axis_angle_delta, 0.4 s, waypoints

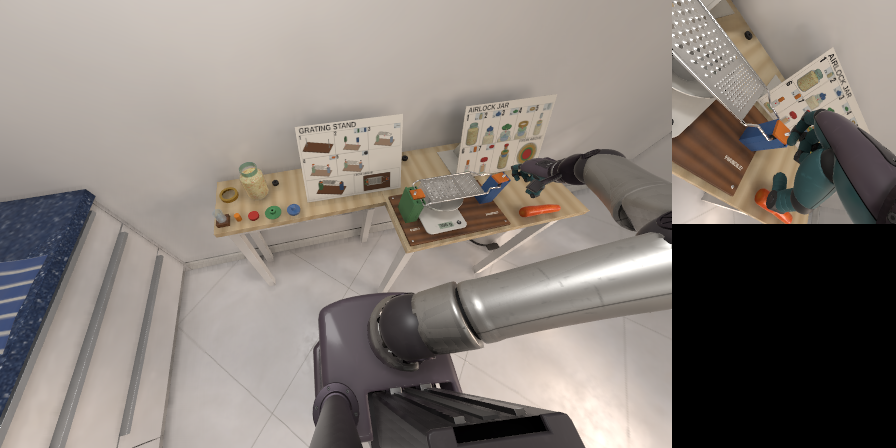R 440 -502 224, 4 -32 -95, 99 14 0, 23, tips 16 21 106, 16 74 107, 6 43 74, -10 40 66, -21 39 59. Base. Camera 10 144 778, 53 -5 -84, -10 -99 0

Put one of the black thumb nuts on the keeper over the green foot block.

position: -0.1 11.2 0.7; rotation: 0.98 0.11 0.16 3.4; gripper: 2.1; thumb: 0.0 0.1 -0.1; index: 0.0 -0.3 -0.1; middle: 0.0 0.0 -0.1; ring: 0.0 0.0 -0.1; little: 0.0 0.1 0.0
base: 0.0 0.0 0.0
